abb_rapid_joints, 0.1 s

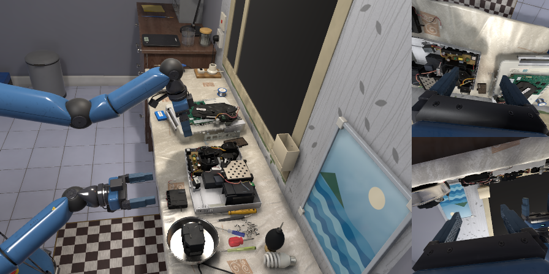R joints -40 10 94 -81 -40 74, 622 55 797, 100 1 9, -1 100 0, 88. L joints 7 62 59 2 -106 -6, 763 288 864, 26 0 -97, 0 100 0, 94. Torso joints 420. Camera 581 -631 1550, 22 76 -62, 98 -20 10
T_ROB_R: MoveAbsJ [-40.1,10.3,94.1,-81.2,-40.2,74.2], vmax, fine, tool0;
T_ROB_R: g_MoveTo 88.3;
T_ROB_L: MoveAbsJ [6.6,62.2,58.8,1.6,-106.0,-5.7], vmax, fine, tool0;
T_ROB_L: g_MoveTo 93.7;
Set_torso [420.3];

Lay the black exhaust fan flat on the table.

T_ROB_R: MoveAbsJ [-40.5,9.9,95.4,-80.5,-40.7,73.0], vmax, fine, tool0;
